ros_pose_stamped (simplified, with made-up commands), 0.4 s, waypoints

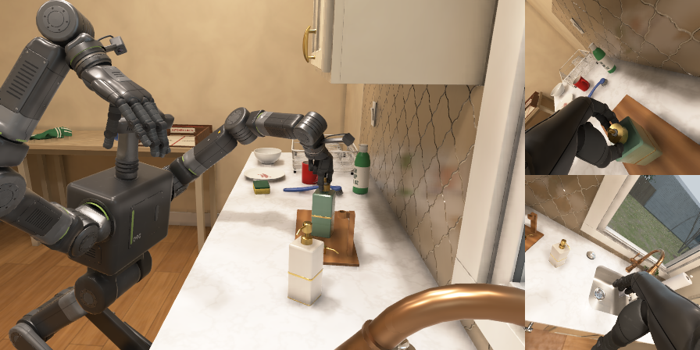R 372 -340 399, 0 0 -100, 100 0 0, 96, tips 15 -12 123, 21 106 124, 4 106 125, -13 107 122, -28 104 102. L 597 238 174, 0 4 -100, -6 -100 -4, 26, tips 15 -27 124, 24 -70 125, 6 -66 124, -10 -40 64, -21 -39 57. Base. Camera 812 -887 546, -33 90 -29, 94 35 0
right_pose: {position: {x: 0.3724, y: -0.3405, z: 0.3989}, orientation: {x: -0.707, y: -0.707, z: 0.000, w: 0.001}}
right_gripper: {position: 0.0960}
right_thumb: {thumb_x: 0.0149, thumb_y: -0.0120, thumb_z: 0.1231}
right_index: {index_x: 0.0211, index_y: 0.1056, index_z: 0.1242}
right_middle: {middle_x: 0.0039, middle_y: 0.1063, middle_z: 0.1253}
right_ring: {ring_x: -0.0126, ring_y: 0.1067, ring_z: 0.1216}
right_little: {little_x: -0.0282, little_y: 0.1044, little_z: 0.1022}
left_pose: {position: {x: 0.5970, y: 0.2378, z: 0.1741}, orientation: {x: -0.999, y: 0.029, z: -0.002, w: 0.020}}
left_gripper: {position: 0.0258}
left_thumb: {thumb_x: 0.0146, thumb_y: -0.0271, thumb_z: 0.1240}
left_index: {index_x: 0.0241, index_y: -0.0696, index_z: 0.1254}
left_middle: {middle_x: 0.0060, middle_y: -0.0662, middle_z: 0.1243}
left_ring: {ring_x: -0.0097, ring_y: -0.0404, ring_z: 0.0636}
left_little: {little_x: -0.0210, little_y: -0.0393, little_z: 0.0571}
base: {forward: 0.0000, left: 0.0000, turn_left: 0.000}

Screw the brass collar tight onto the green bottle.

right_pose: {position: {x: 0.3724, y: -0.3403, z: 0.3988}, orientation: {x: -0.707, y: -0.707, z: 0.000, w: 0.001}}
left_pose: {position: {x: 0.5957, y: 0.2387, z: 0.1671}, orientation: {x: -0.946, y: 0.322, z: -0.004, w: 0.019}}
left_gripper: {position: 0.0101}
left_thumb: {thumb_x: 0.0171, thumb_y: -0.0518, thumb_z: 0.1156}
left_index: {index_x: 0.0223, index_y: -0.0543, index_z: 0.1211}
left_middle: {middle_x: 0.0060, middle_y: -0.0574, middle_z: 0.1211}
left_ring: {ring_x: -0.0097, ring_y: -0.0404, ring_z: 0.0591}
left_little: {little_x: -0.0207, little_y: -0.0393, little_z: 0.0540}
base: {forward: 0.0000, left: 0.0001, turn_left: 0.000}
